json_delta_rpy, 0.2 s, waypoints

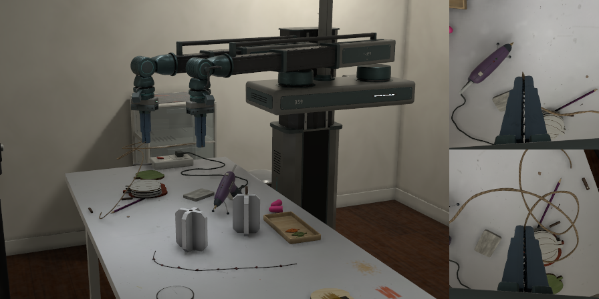R 158 -771 984, 0 0 -100, -59 -80 0, 1. L 282 -624 985, 0 0 -100, 15 -99 0, 1. Camera 2071 -1219 1446, -91 34 -25, 35 93 -1

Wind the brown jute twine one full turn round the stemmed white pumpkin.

{"right": {"position": {"x": 0.8, "y": 0.3, "z": 28.0}, "rotation": {"roll": -0.1, "pitch": -0.1, "yaw": 0.0}, "grip": 0.00}, "left": {"position": {"x": -0.1, "y": 0.0, "z": 28.3}, "rotation": {"roll": -0.1, "pitch": 0.0, "yaw": 0.0}, "grip": 0.00}}
